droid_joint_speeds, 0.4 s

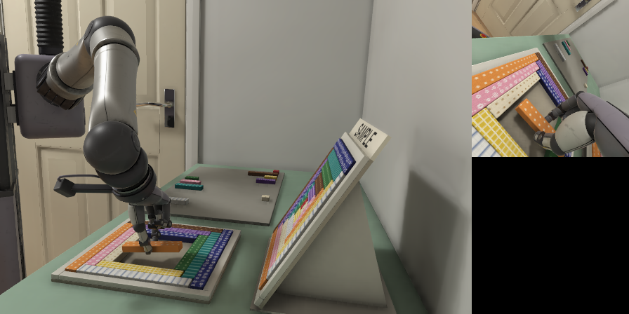R joints 144 62 -77 66 -128 85 16, 166 -596 41, 9 -7 -99, 64 77 0, 7, tips 12 25 104, 13 53 105, 5 38 53, -8 36 47. Torso joints 719. Base. Camera 18 -1165 302, 46 87 -19, 89 -46 3

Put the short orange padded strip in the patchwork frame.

[-0.07, 0.06, 0.09, -0.03, -0.05, -0.03, 0.04, 1.00, 0.000, 0.000, 0.000, 0.000, 0.000, 0.000, 0.000, 0.000, 0.000, 0.000, 0.000, 0.000, 0.000, 0.000, 0.000, 0.000]
